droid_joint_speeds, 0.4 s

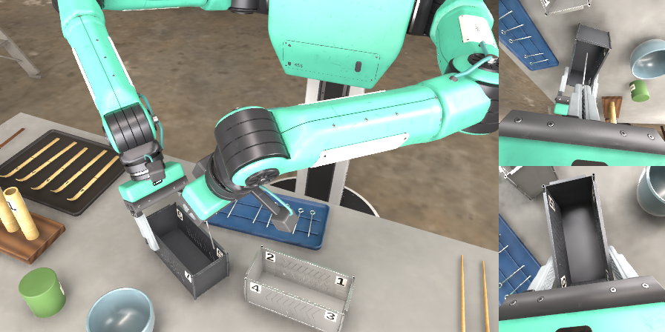R joints 101 43 -119 96 -75 40 -16, 660 -170 55, 22 42 -88, 87 -48 -1, 78. L joints 92 5 -87 53 -64 83 -68, 698 -80 179, -20 -43 -88, 91 -41 -1, 2. Torso joints 589. Camera 1092 133 646, -72 -26 -64, -34 94 1

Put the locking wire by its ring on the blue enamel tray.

[0.00, 0.00, 0.00, 0.00, 0.00, 0.00, 0.00, 0.35, 0.16, 0.04, -0.19, 0.51, -0.25, 0.11, 0.01, 1.00, 0.000]
